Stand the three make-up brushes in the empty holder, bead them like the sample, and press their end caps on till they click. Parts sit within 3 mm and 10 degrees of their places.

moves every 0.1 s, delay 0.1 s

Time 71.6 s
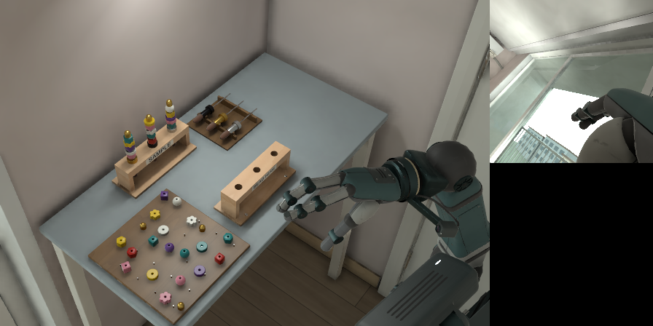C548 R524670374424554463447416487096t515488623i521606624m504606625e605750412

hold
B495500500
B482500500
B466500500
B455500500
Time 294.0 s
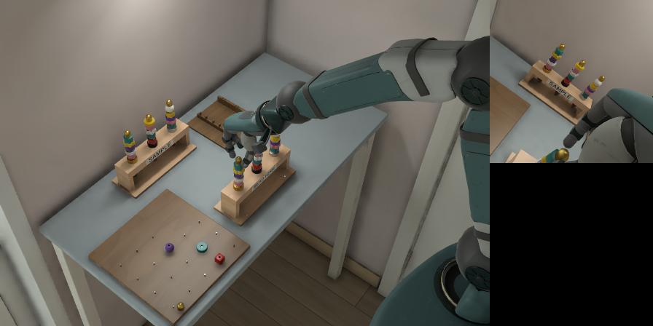C548 R498731464495600494428500569009t515529624i515564625m506543574e581627406

R501488500499501501500
R502496500499502501500
hold
hold
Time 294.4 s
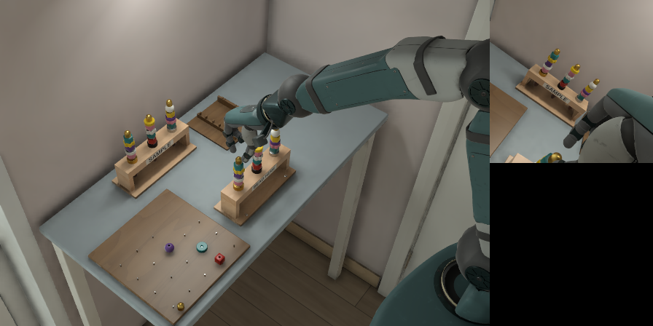C548 R499727464494600494429500570009t515529624i515564625m506543574e583626404

hold
Rt500505500i501496500
hold
Ri500496500
Rt500504500i500496500
Rt499504500i500496500
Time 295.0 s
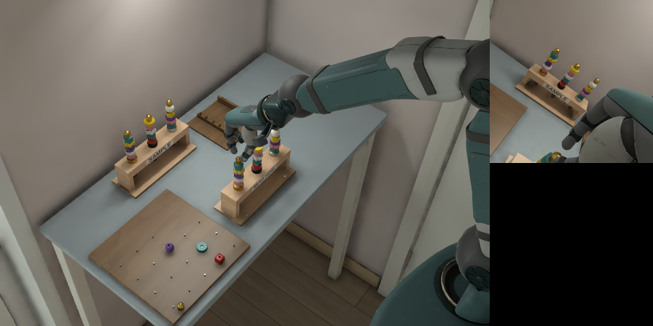C548 R499727464494600494429500570003t516534624i516561625m506543574e583626404

Rt499504500i500496500
Rt500504500i501496500
Rt500504500i500496500
Rt500504500i500496500
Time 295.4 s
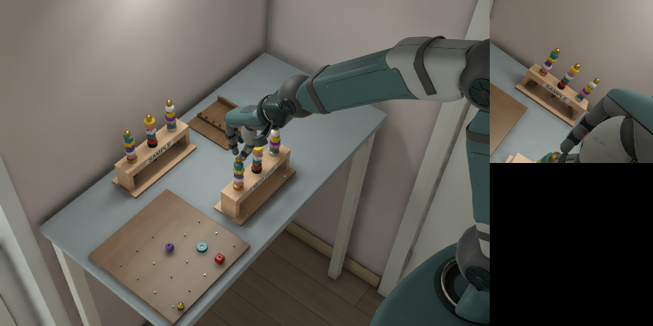C548 R499727464494600494429500570000t515538624i516556625m506543574e583626404

Rt500504500i500496500
R500502500t500504499i500496499m500500499
R500505500t500506498i501494498m500500497
R500507500
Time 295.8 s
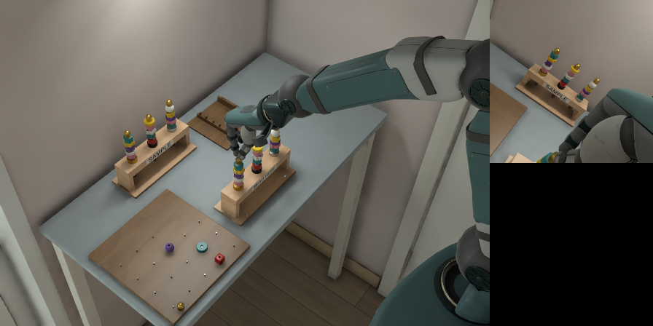C548 R499727464494600494429500570000t515541625i516553626m506543574e583626404

R500508500m500500497
R500509500t501506498i501494498m500500497
R500511500m500500497
R500512500m500500497
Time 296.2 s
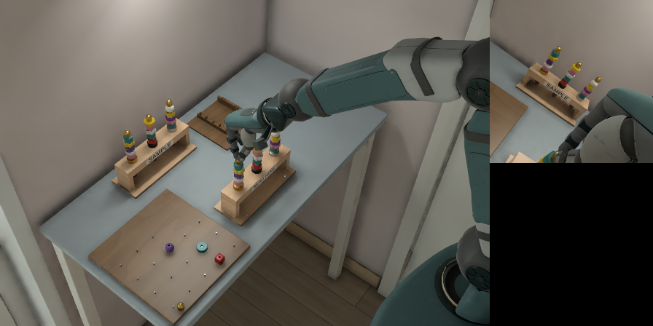C548 R499729464493600494429499570000t515541624i517552625m506543571e582626405

Rm500500497
Rm500501498
hold
hold
R501505499
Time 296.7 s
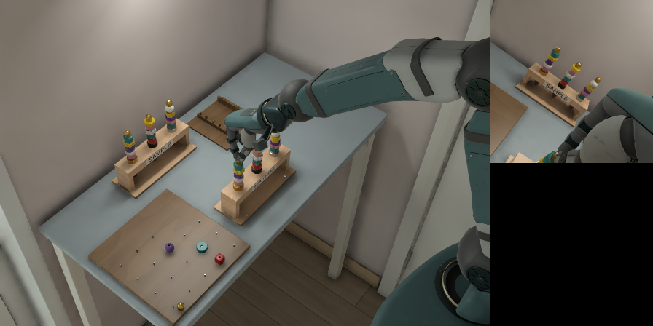C548 R498729464493600494429499570000t515541624i517551625m506544567e581626405

R501498499i501496499
R500496500t500502499i500500499m500499501
R500495500t500494500i499507500m500499505
Rt500488500i498512500m500500506
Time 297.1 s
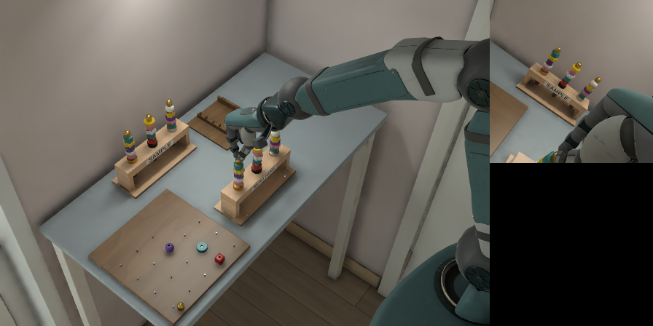C548 R499728464494600494429500570000t515541624i517553625m506544567e582626405

Rt500488500m500500503
R500503500m500500502
R500508500i500503500m500500502
R500510500
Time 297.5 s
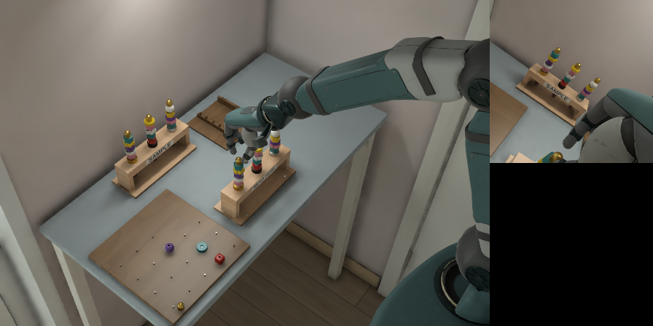C548 R499728464494600494429500570009t515529624i515564626m506544572e582626405

R500509500
R500506500
hold
R500500500
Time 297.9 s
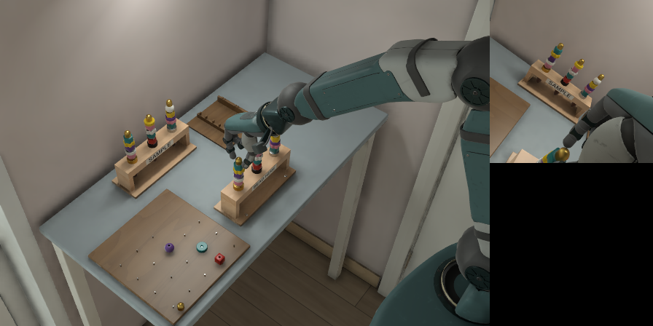C548 R499732464494600494429500570011t515529624i515564625m506544574e581627406

Rt500504500i500495500
hold
Rt500504500i500495500
Rt500504500i501495500
Ri501495500
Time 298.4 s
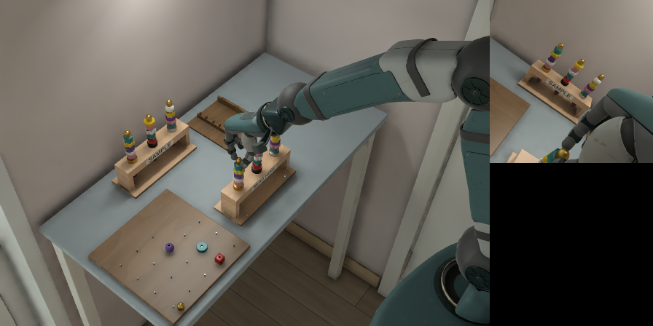C548 R499732463494600494429500570005t515532624i516560626m506544574e581627406

Rt500499500i500498499
Rt500503499i500495498m500500498
Rm500500497
Rt501506499
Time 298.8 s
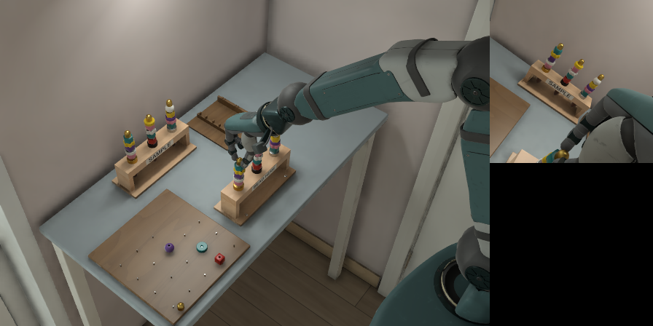C548 R499731464494600494429500570004t515532624i516558625m506544574e581627406

R500497500m500500497
R500494500m500500497
R500494500m500500497
hold
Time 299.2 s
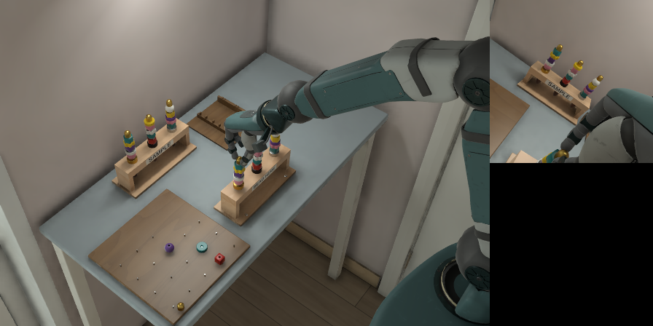C548 R499730463494600494429500570003t515533624i516558625m506544569e581626405

hold
hold
R501502500498503502500
R501503500497506503500
R501504501498505503500
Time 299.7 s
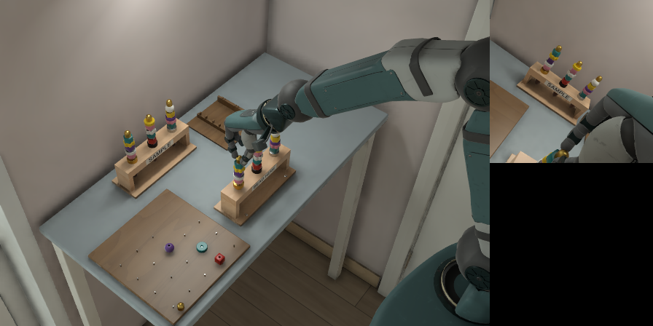C548 R499730463493599493430500572003t515533624i516558625m506544568e582626405

R501504501499502501500t500504499i500497499m500500499
Rt500501500i500499500
Rt500499500i500501500m500500501
Rt500496500i500503500m500500501
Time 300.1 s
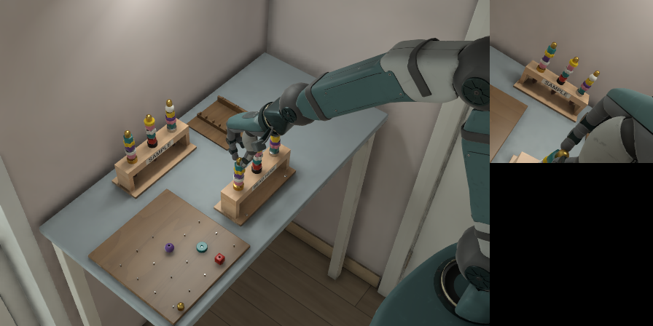C548 R499731464490599491433500575004t515533625i516558626m506544568e581626406

R500500500t500495500i499505500
hold
Rt500498500i499504500
Ri500502500m500500501
